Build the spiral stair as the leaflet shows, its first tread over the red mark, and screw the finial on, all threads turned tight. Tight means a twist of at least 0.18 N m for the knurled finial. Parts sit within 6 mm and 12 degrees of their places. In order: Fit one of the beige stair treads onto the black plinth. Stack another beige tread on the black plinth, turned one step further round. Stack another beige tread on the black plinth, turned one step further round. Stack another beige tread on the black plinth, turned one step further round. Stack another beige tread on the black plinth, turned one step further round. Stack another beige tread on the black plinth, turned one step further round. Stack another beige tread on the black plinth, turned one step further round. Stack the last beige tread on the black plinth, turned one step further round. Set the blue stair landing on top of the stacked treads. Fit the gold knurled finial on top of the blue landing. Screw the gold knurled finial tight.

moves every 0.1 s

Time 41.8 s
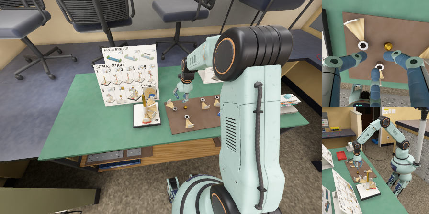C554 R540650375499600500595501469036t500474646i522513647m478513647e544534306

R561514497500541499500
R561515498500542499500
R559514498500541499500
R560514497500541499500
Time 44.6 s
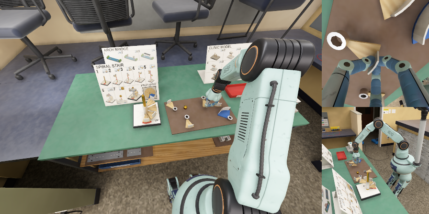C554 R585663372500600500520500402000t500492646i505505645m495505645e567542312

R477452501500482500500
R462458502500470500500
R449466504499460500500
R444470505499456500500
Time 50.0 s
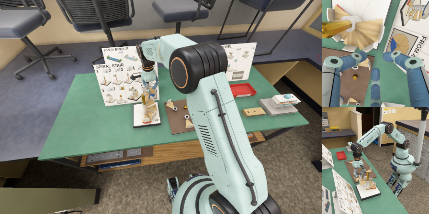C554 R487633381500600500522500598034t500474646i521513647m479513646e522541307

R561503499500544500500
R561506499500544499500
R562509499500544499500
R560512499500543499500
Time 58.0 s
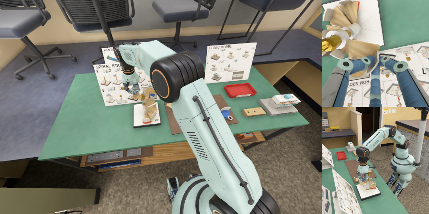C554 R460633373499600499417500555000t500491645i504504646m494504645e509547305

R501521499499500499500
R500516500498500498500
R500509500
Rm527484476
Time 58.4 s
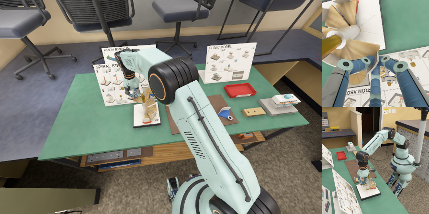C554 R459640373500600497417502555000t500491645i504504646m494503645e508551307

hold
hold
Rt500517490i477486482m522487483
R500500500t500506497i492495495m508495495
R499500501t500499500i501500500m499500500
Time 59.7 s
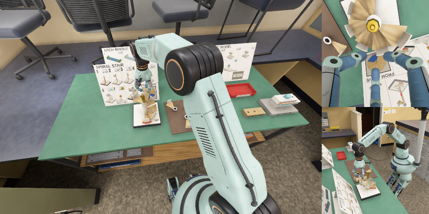C554 R480630378499600498425501566035t500474646i522513646m479513647e519542306

R559516513501511499500m499500500
R554525512501510500500
R548535511501509500500
R539545509500507499500
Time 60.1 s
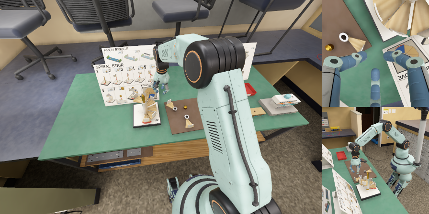C554 R504641384499600499436500577035t500474646i522513646m478513647e530541310

R532550507500506499500
R523543506501504499500
R515529504501502500500
R509516501
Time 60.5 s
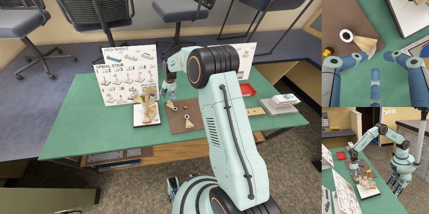C554 R516659386500600499441500581036t500474646i522513646m478513647e533548316

R502505500
hold
hold
R501511501500503499500t500504500i496497500m504498500
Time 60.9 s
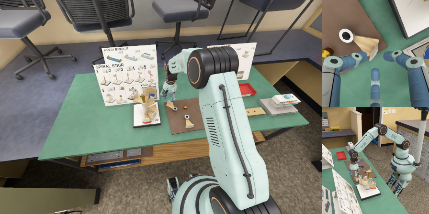C554 R516661386500600500441500581036t500474646i522513646m478513647e533549317

R502522502500504499500
R501526502500503500500t500504500i496497500m505497500
R500523500t500504500i496498500m505497500
R500514500t500504500i496498500m505497500
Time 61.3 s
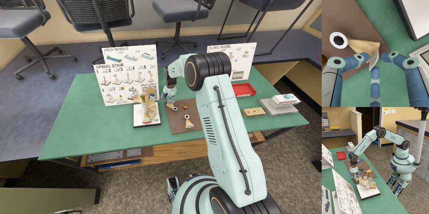C554 R517671387500600499445501583025t500479646i517510647m483510647e533555320

Rt500504501i496498500m505497500
Rt500504501i496498500m505497500
Rt500505500i496497500m505497500
Rt500506500i496497500m505497500
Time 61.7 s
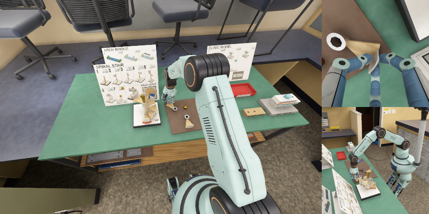C554 R517672387500600500445500583013t500485647i513507647m489506647e533556320

Rt500506500i496497500m505497500
Rt500505500i495498500m505497500
Rt500501500i495498500m501499500
Rt500500499i497498500m500499499
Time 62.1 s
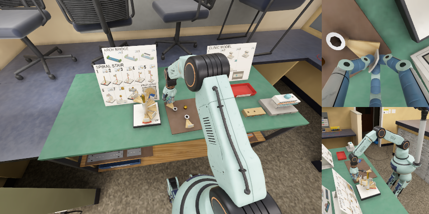C554 R517672387500600500445500583004t500489648i508505647m493505648e533556320

R500499500t500511494i489493492m513491491
R500488500t500521488i479487483m525485481
R499473499500499500500t500527483i473483475m531482473
R496458497500496500500
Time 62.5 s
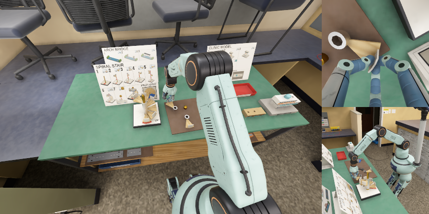C554 R516666387500600500444500583000t500491646i505504645m495504646e533552318

R491449495500493500500t500525484
R481447492500487500500
R473449488499481500500
R470452486499479499500
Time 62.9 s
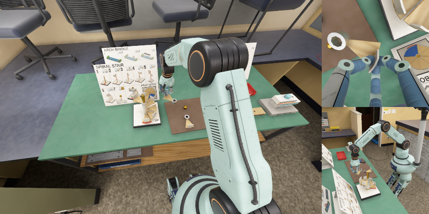C554 R509643383500600500429500571000t500491646i505504645m495504646e531540310

R469452486499478499500
R469453486499477500500
R467453485499476500500
R463457483499476500500
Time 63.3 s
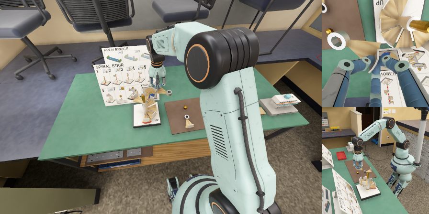C554 R495622377501600500409501542000t500491646i505504645m495504646e527533301

R459464482499476500500
R455474480499476500500
R450483477499476500500
R448494476498478500500
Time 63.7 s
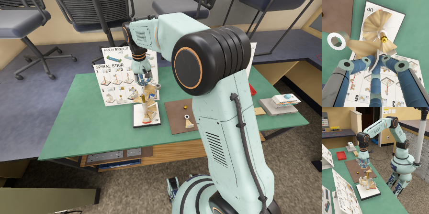C554 R475610368502600499400502506000t500491646i505504645m495504646e520531296

R449502477498480500500
R460504482499484500500
R472503486500489501500
R486502493500494501500
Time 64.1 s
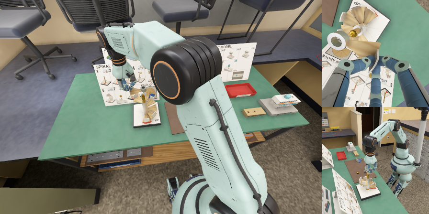C554 R457611360502600498402502481000t500491646i505504645m495504646e511535295

R496501498
hold
hold
hold
R500504500501504500500
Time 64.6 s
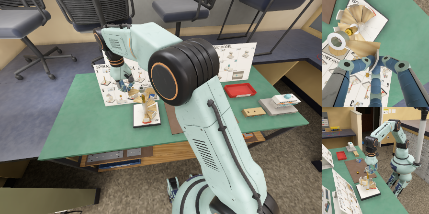C554 R456611359502600498402502479000t500491646i505504645m495504646e510536295

R500508501502508499500
R500508501503508499500
R500507500502507500500
R499509500501504500500
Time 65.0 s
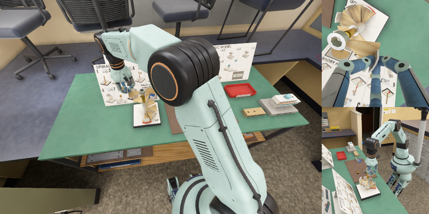C554 R456614359503600501400503491000t500491646i505504645m495504646e510535294

R500512500
R500512500
R500511500
R500510500
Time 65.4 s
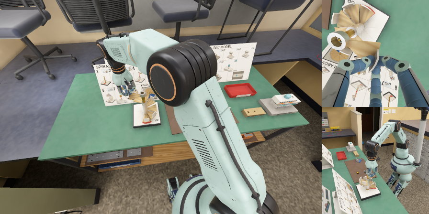C554 R455620359503600501400503492000t500491646i505504645m495504646e509536295

R500510500
R501512500500500501500
R502514500500500502500
R502521501500500502500
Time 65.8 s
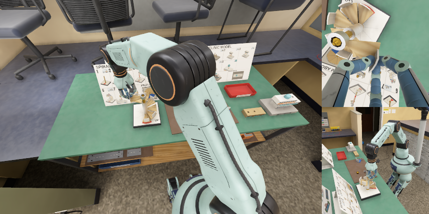C554 R456625359501600501400502492000t500491646i505504645m495504646e509537296

R502526501
R501523500500500499500
R500515500501500498500
R500508500
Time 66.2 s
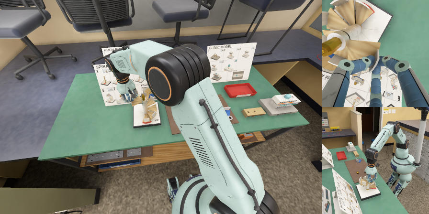C554 R456634360502600502400502492000t500492646i505504645m495504646e508540297

R500503500500500499500
R501500500
hold
Rt500518489i479487483m523485482
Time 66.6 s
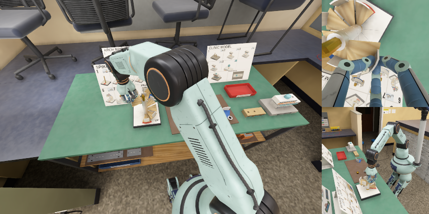C554 R456635360503600502400503492000t500492646i505504645m495504646e508540298

R500500500t500506497i492495495m508495495
Rt500499500i501500500m499500500
R499500500t500497500i503501500m498501500
R499498500t500496500i504502500m496502500
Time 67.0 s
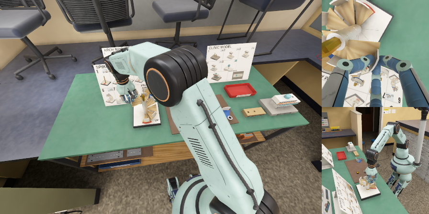C554 R456635360503600502400503492005t500488647i508506646m493506647e507540298

R498486500t500483499i514507500m485507499
R500474498500499500500t500483500m486507500
R510471486500495500500t500491500m489505500
R522475473500489500500i505502500
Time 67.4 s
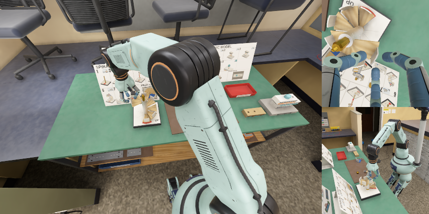C554 R459625355503600502401503486034t500473647i520512646m479512646e510535294

R533488465499481500500i503501501
R540503464499475499500
R545518470499468499500
R546528478498464500500
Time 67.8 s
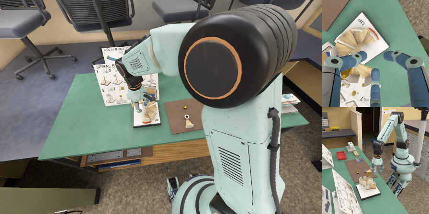C554 R476628341502600502416503446036t500474647i522513647m478513646e522522284

R546535483498461500500
R544537487499460500500
R544538489499459500500
R544537489499459500500
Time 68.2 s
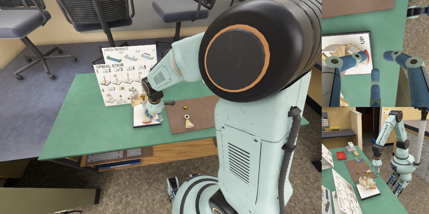C554 R496645335500600500462501407036t500474647i522513647m478513646e529519284

R543537489500460500500
R542536489500462500500
R534529491500469500500
R524521494500477500500
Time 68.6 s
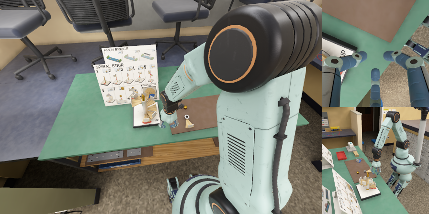C554 R512659331499600500513500401036t500474647i523513647m478513646e532522289

R512511496500488499500
R504503498501496499500
hold
R500500500500500500500
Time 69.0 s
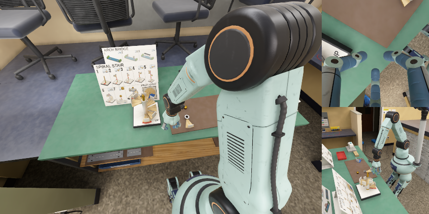C554 R514661330500600501520501402036t500474647i523513647m478513646e533522290

hold
hold
hold
B500496500
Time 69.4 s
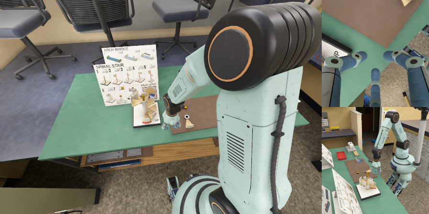C554 R515661330500600500520500402036t500474647i523513647m478513646e533522290

B500490500
B499484500
B499478500
B500473500
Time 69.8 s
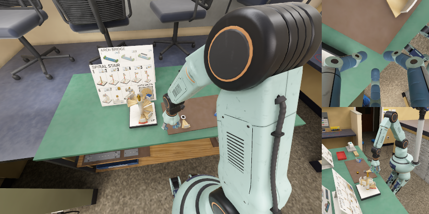C554 R515661330500600500520500402036t500474647i523513647m478513646e532522290

B500470501
R500500501 B499467501
B499466500
B499467500
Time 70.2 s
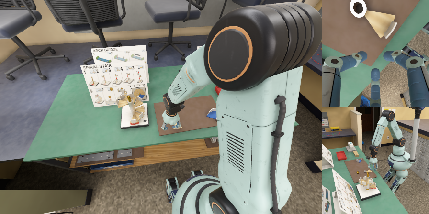C554 R514661330500600500520500402036t500474647i523513647m478513646e531523290

B500469500
B500472501
B500477501
B499482500
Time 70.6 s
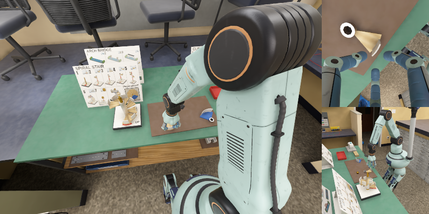C554 R514661330500600500520500402036t500474647i523513647m478513646e531523290

B499488500
B500495500
hold
hold
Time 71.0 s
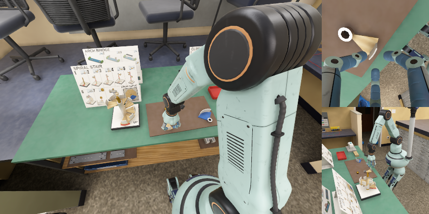C554 R514661330500600500520500402036t500474647i523513647m478513646e533522290

hold
hold
hold
hold
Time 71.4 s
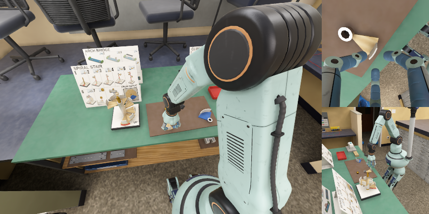C554 R514661330500600500520500402036t500474647i523513647m478513646e533523290

R499512501500501500500t500504500i496498500m503498500
R498523502500503500500t500505500i495497500m504498500
R498525502t500505500i495497500m504498500
R499522501t500505500i495497500m504498500
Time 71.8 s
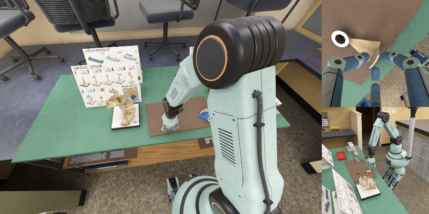C554 R514670331500600500518500402026t500479647i518510647m482511647e530527296

R500514500t500505500i495497500m504497500
Rt500505500i495497500m504497500
Rt500505500i495497499m504497500
Rt500505500i495497499m504498500
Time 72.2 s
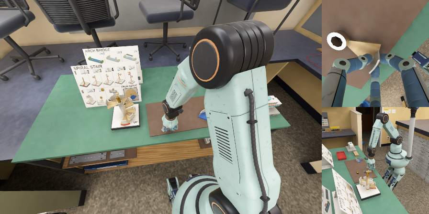C554 R514672331500600500518500402013t500486647i512507647m486507647e529530299

Rt500505500i495497500m505498500
Rt500505500i496498500m505498500
Rt500505500i495497500m505497500
Rt500500499i500500499m505497500
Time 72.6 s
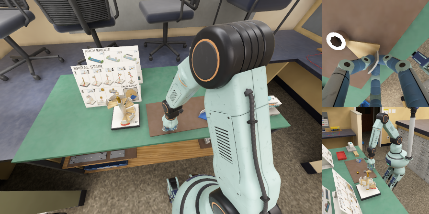C554 R514672331500600500518500402004t500490648i508505648m491506647e529530299

Rt500505497i494496496m506496496
R500498500t500515492i482489488m516490488
R500485500t500524486i474484479m524485479
R498469500500501500500t500526483i472483476m526484477
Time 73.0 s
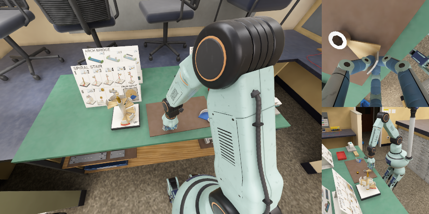C554 R514667331500600500517500402000t500491646i505505645m495504645e530528296

R488456502500503500500i472483475m526484476
R476450503500507500500t500524484
R462453505500511500500
R451459507500514500500
